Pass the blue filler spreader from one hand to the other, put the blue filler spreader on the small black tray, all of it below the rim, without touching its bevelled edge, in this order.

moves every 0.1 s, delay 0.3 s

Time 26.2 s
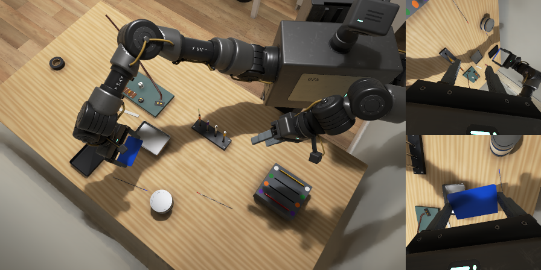C568 R439731327532595498463511408099e461646374 L543688318436576498424436486055e650634309

R438519507502509513500
R444517507502508512500
R455512505502506510500
R469509504501505507500
R482505502
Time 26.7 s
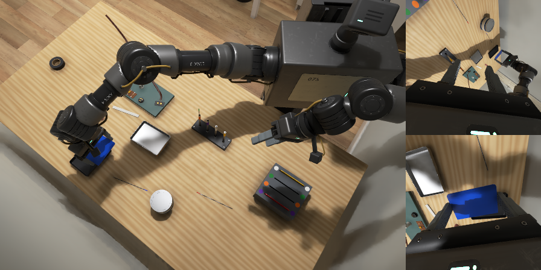C568 R406741331510599499446504416099e458657364 L544688318436576498424436486055e650634309

R492502501500501502500
hold
R500499500500500501500
hold
hold
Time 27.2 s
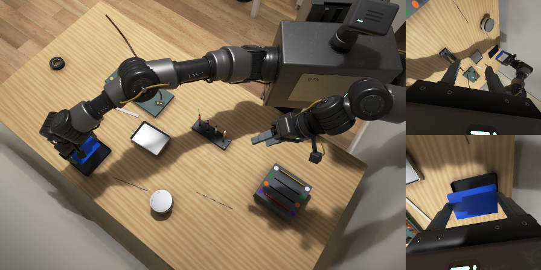C568 R393745333501600500441501419099e457667358 L544688318436577498424436486055e650634309

R500507500
R498515500
R496527501
R494534502500501500500
R495537502
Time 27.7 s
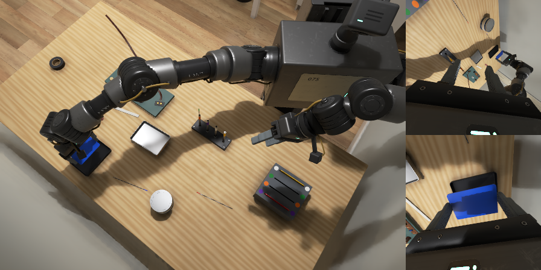C568 R393745332500600500441500419099e457666359 L544688318436577498424436486055e650634309

R496533501
R498527501
R499521500
R500513500
R501508500
